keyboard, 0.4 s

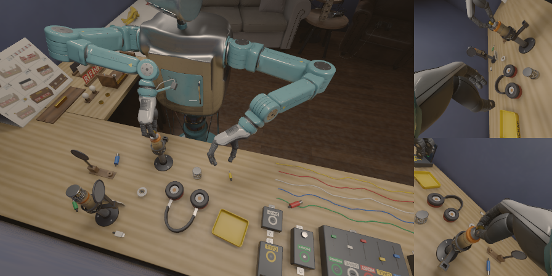R -201 587 463, 1 100 -9, -20 -9 -98, 3, tips 16 39 124, 22 57 125, 4 56 124. L 57 591 346, -8 92 -39, 97 17 20, 42, tips 15 -18 125, 21 -75 126, 4 -76 125. Base. Camera 823, 0 80 60, 100 0 0

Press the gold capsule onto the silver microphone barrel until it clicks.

R> r17 x3
